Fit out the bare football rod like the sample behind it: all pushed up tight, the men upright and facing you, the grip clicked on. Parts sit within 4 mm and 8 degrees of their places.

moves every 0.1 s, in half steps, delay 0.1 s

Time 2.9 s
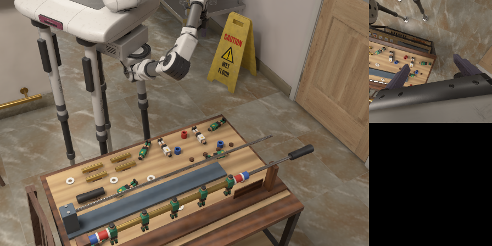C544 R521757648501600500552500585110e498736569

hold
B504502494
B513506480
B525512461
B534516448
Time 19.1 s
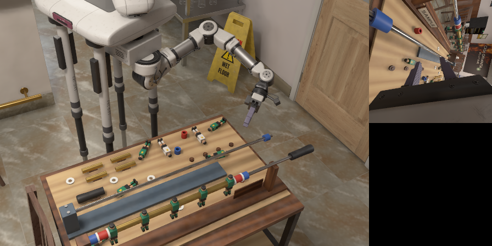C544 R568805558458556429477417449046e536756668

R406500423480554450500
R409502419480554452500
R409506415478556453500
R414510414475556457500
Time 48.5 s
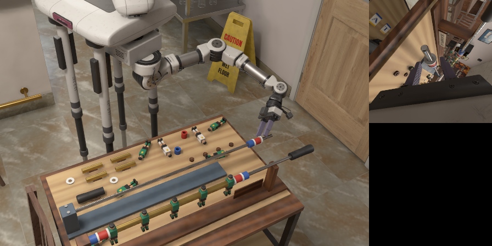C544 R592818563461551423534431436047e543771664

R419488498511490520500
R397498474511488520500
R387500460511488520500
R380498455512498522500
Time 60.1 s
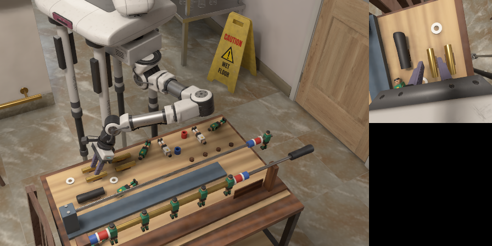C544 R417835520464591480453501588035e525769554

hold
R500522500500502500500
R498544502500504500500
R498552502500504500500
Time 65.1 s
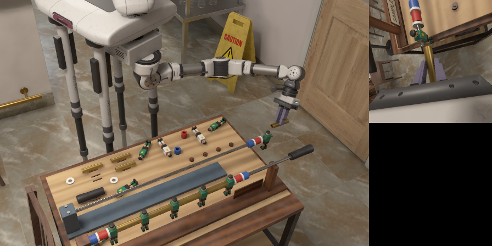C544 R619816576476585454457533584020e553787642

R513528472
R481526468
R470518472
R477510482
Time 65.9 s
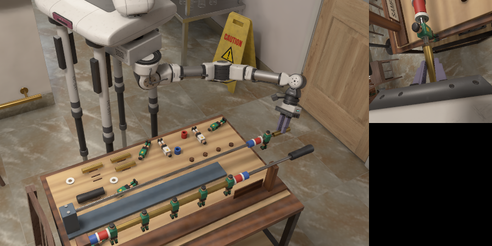C544 R616821570477586454456534583020e553791641

R496500499
R492500497
R491500494
R491500494
R491500494
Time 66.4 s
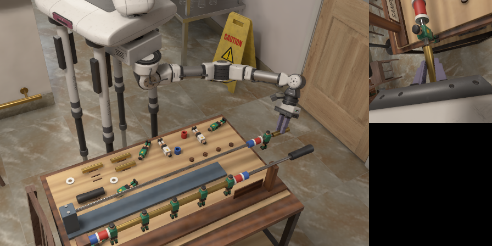C544 R615821569477586454456534583020e553791642

R490500496
R491500494500502498500
R493500495
R494500497
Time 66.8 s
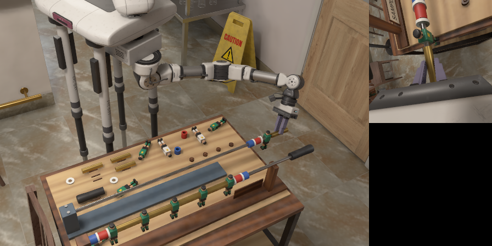C544 R613821568478586454457534584020e552792643

hold
hold
hold
R474500485
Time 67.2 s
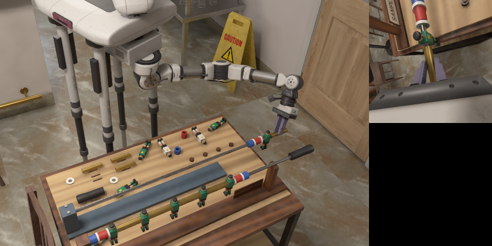C544 R613821568478586454457534584020e552792644

R446500470
R422500458
R415500455
R424500460
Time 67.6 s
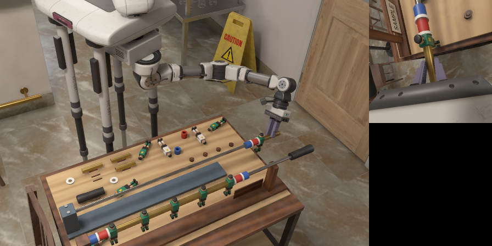C544 R599822561478586454457534584020e550796649

R442500472500500502515
R468500484
R487500492
hold
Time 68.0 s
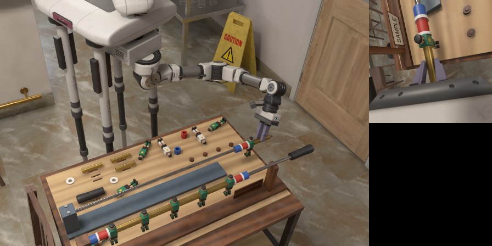C544 R591822556478586454457534584035e549798651

hold
hold
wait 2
R499478508
R495456515500500500503
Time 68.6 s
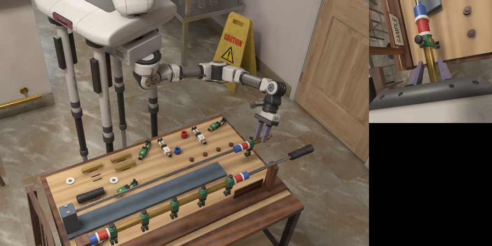C544 R591822556477586454457534584035e549797651

R487440516
R473440505500500500514
R444450482
R416462457
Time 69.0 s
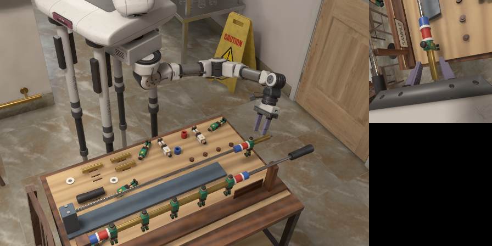C544 R587810558478586454457534584049e549792653

R398476435504498499500
R393486426506498499500
R391494424508496499500
R391498424510496500500
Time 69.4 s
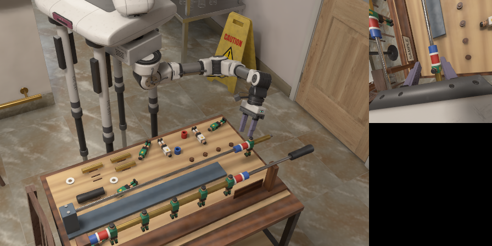C544 R566806546479587456456531584049e551789649

R391502424510494500500
R392502422513494498500
R394504423513494498500
R394504423513494498500
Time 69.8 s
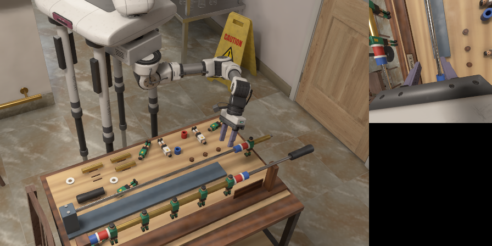C544 R544806530482591463452525584049e554781636

R394506423513494498500
R394506423513494498500
R394506423511494498500
R396506423511494498500
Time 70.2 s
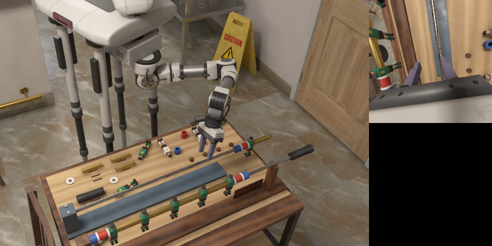C544 R523807515485594470449518584049e555773614

R394506423511494498500
R394506421511494498500
R394506421511494498500e455476372
R396506421511492496500e445482373
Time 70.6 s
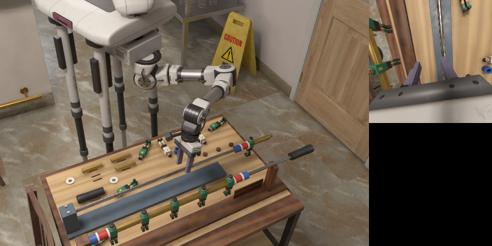C544 R501809499488597477446513583049e548766589

R394508423511492496500e435486375
R394506423511494498500e425486381
R394506423509494497500
R394508423509494497500
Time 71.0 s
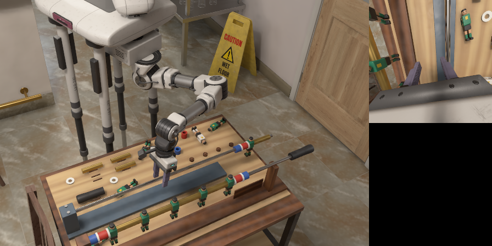C544 R480810483491598485442508581049e533763564

R394508423509492497500
R396508421509492497500
R396510421507494497500
R394512423507496497500
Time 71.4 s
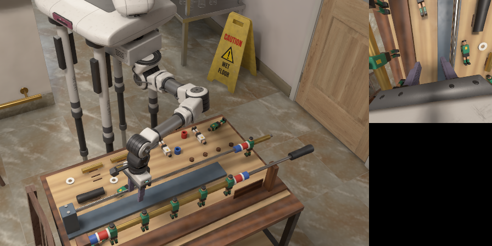C544 R458811467494599490438504578049e510763544

R394516423507498497500
R396518423504498499500
R405526429
R421534440
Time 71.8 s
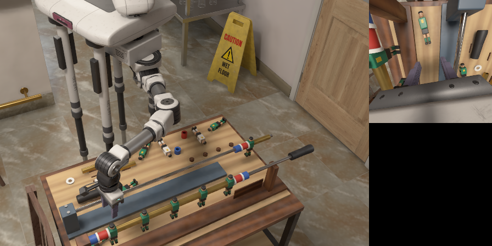C544 R437814451496600495436501577049e480767532

R452542461500500498500
R479542480
R497528491498500500500
hold
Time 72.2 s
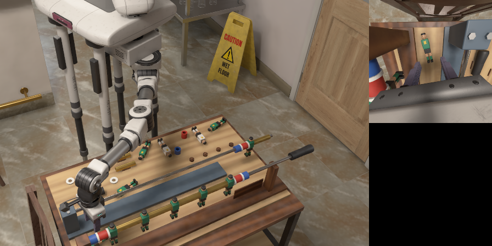C544 R428821444496600495436502577049e466772530

hold
hold
R502522500500498500500
R502546500
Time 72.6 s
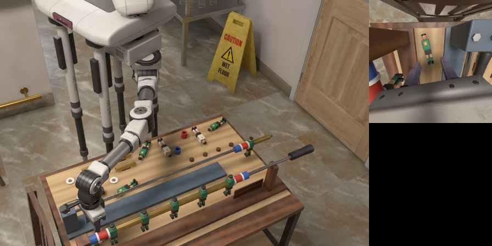C544 R428822444496600494436502577049e467773530

R502564498
R500566498
R500566500
R500566500
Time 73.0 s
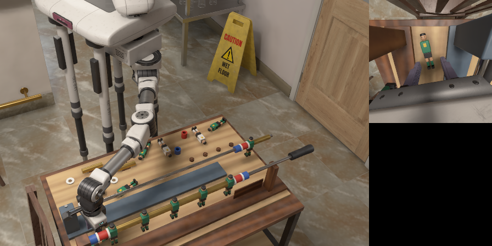C544 R428834444496600494436502576049e469779529

R500558500
R500546500500498500460
R500526500500498500460
R500512500500500500460
